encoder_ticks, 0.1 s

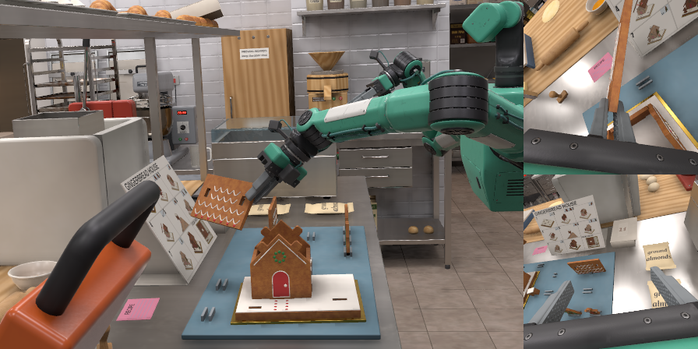R joints 20 69 30 141 -99 89 40, 437 -369 383, 82 21 -53, 16 -98 -13, 110. L joints 123 56 -124 111 -119 55 20, 685 321 247, 71 4 -70, -50 -67 -55, 9. Torso joints 684. Base. Camera 493 1798 582, 11 -98 -19, -99 -11 -5
2271,2830,2384,3657,922,3064,2507,110,3442,2682,642,3311,699,2676,2271,9,684,0,0,2048

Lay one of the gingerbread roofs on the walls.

2270,2830,2383,3658,922,3064,2508,110,3428,2741,646,3308,710,2599,2125,0,684,0,0,2048
